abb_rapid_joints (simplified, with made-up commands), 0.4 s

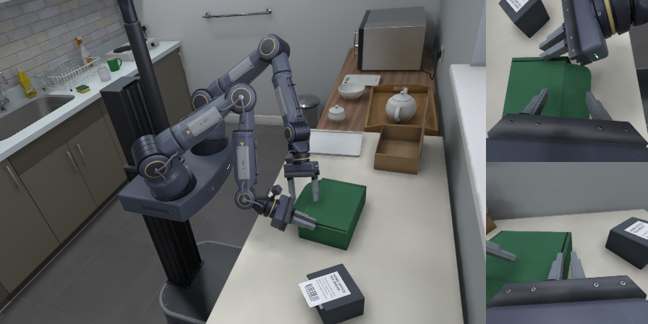R joints -41 82 -46 120 6 -66 32, 550 -136 89, 92 9 -39, 9 -100 -1, 14. L joints -2 55 18 99 -32 17 -61, 501 -30 101, 18 -46 -87, -96 11 -26, 74. Torso joints 580. Base. Camera 764 -940 899, -38 74 -55, 92 37 -14
T_ROB_R: MoveAbsJ [-41.4,82.2,-46.4,119.8,5.9,-66.2,32.5], v10, fine, tool0;
T_ROB_R: g_MoveTo 14.0;
T_ROB_L: MoveAbsJ [-2.0,55.5,18.0,99.3,-32.5,17.1,-60.9], v10, fine, tool0;
T_ROB_L: g_MoveTo 73.8;
Set_torso [580.0];
Set_base [0.0,0.0,0.0];

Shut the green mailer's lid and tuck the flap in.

T_ROB_R: MoveAbsJ [-41.2,82.6,-46.2,119.3,5.2,-64.5,32.3], v20, fine, tool0;
T_ROB_R: g_MoveTo 13.9;
T_ROB_L: MoveAbsJ [-23.0,57.3,-8.5,110.7,-31.3,-18.7,-56.6], v300, fine, tool0;
Set_base [0.0,0.2,0.0];
